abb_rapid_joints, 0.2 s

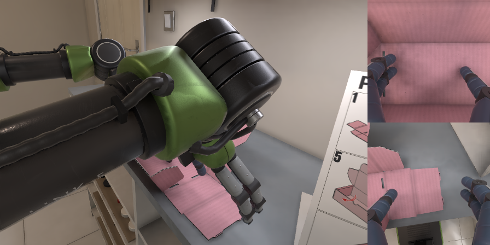R joints -2 -7 108 35 -77 86, 510 -156 64, 41 -9 -91, -7 -100 6, 106, tips 0 -62 145, 12 61 146, -12 61 147. L joints -10 -3 96 38 -72 79, 523 89 22, 41 0 -91, -11 -99 -5, 105, tips 0 62 146, 12 -61 147, -12 -61 147. Torso joints 747. Base. Camera 277 -332 313, 56 71 -42, 80 -60 5
T_ROB_R: MoveAbsJ [-2.3,-7.1,108.1,35.1,-76.6,85.6], vmax, fine, tool0;
T_ROB_R: g_MoveTo 105.6;
T_ROB_R: Set_thumb [0.0,-62.0,145.3];
T_ROB_R: Set_index [11.5,60.5,146.5];
T_ROB_R: Set_middle [-11.5,60.8,146.8];
T_ROB_L: MoveAbsJ [-9.8,-2.6,96.4,38.1,-72.4,79.2], vmax, fine, tool0;
T_ROB_L: g_MoveTo 105.4;
T_ROB_L: Set_thumb [0.0,61.8,145.7];
T_ROB_L: Set_index [11.5,-60.6,146.7];
T_ROB_L: Set_middle [-11.5,-60.8,146.6];
Set_torso [747.3];
Set_base [0.0,0.0,0.0];

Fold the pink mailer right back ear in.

T_ROB_R: MoveAbsJ [2.0,3.8,97.6,38.8,-80.0,83.4], vmax, fine, tool0;
T_ROB_R: g_MoveTo 105.9;
T_ROB_R: Set_thumb [0.0,-61.9,145.3];
T_ROB_R: Set_index [11.5,60.9,146.4];
T_ROB_R: Set_middle [-11.5,60.6,146.7];
T_ROB_L: MoveAbsJ [-11.0,-2.4,95.3,35.7,-71.7,80.1], vmax, fine, tool0;
T_ROB_L: g_MoveTo 108.3;
T_ROB_L: Set_thumb [0.0,64.4,145.5];
T_ROB_L: Set_index [11.5,-60.4,146.6];
T_ROB_L: Set_middle [-11.5,-61.2,146.5];
Set_base [0.0,-0.1,0.0];
